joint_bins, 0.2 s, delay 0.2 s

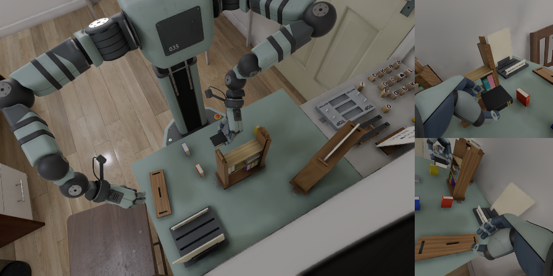R joints 107 79 55 95 39 -27 -96, 442 -357 141, -18 25 -95, 81 58 0, 19, tips 13 24 104, 20 55 105, 5 55 106, -8 34 55. L joints 92 30 68 130 41 51 -1, 407 -15 154, 0 -51 -86, -100 3 -1, 24, tips 13 -13 104, 13 -62 105, 5 -38 55, -8 -35 49. Torso joints 777. Base. Camera 748 -182 891, -44 14 -89, 46 88 -9

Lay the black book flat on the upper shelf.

128 128 128 128 128 128 128 60 128 128 128 128 128 128 128 128 128 128 128 128 131 127 131 103 122 109 112 30 128 131 128 128 125 128 128 128 128 128 128 128 128 128 128 128
